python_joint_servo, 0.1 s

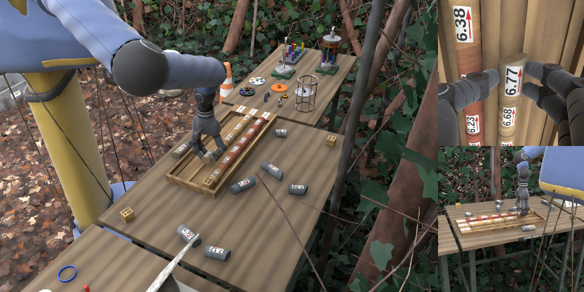R joints 76 54 -113 120 -63 -24 1, 527 -300 65, 0 0 -100, -87 49 0, 28, tips 0 -25 176, 15 25 178, -15 25 178. Torso joints 866. Base. Camera 605 -1410 953, -3 79 -61, 100 1 -4
arm.servo_j([1.322, 0.940, -1.968, 2.090, -1.106, -0.422, 0.017])
arm.gripper.move(0.028)
arm.move_thumb(0.000, -0.025, 0.176)
arm.move_index(0.015, 0.025, 0.178)
arm.move_middle(-0.015, 0.025, 0.178)
torso.move(0.866)
base.move(0.000, 0.000, 0.000)

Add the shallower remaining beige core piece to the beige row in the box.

arm.servo_j([1.313, 0.934, -1.968, 2.079, -1.098, -0.426, 0.011])
arm.gripper.move(0.013)
arm.move_thumb(0.000, 0.001, 0.165)
arm.move_index(0.015, 0.003, 0.170)
arm.move_middle(-0.015, 0.003, 0.170)
